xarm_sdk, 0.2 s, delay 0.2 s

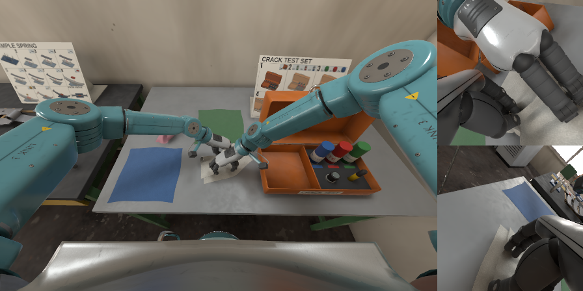R 395 -23 849, 0 3 -100, -13 99 3, 51, tips 16 13 124, 22 79 126, 4 79 126. L 469 -14 844, 0 -5 -100, -13 99 -5, 0, tips 15 -45 122, 21 -55 125, 4 -54 124. Base. Head 0 54. Camera 126 0 1398, 58 0 -81, 0 -100 0
right.set_servo_cartesian([394.8, -23.5, 848.6, 178.5, 0.2, -172.7])
right.set_gripper_position(447)
right.move_thumb(15.7, 13.2, 124.4)
right.move_index(21.5, 78.6, 125.6)
right.move_middle(3.7, 78.8, 125.5)
left.set_servo_cartesian([469.1, -14.4, 844.2, -177.0, -0.3, -172.3])
left.set_gripper_position(0)
left.move_thumb(14.7, -45.5, 122.1)
left.move_index(21.3, -55.0, 125.0)
left.move_middle(4.4, -54.0, 124.3)
base.move(0.0, 0.0, 0.0)
head.move(0.1, 54.3)

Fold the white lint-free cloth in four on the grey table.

right.set_servo_cartesian([397.0, -35.1, 858.3, 178.5, 0.3, -170.4])
right.set_gripper_position(445)
right.move_thumb(15.5, 14.1, 124.4)
right.move_index(21.6, 78.1, 125.6)
right.move_middle(3.8, 78.2, 125.6)
left.set_servo_cartesian([470.3, -22.2, 854.5, -177.8, -0.2, -171.4])
left.move_thumb(19.2, -69.4, 109.7)
left.move_index(19.6, -35.3, 115.7)
left.move_middle(5.0, -45.7, 120.0)
base.move(0.0, -0.3, 0.0)
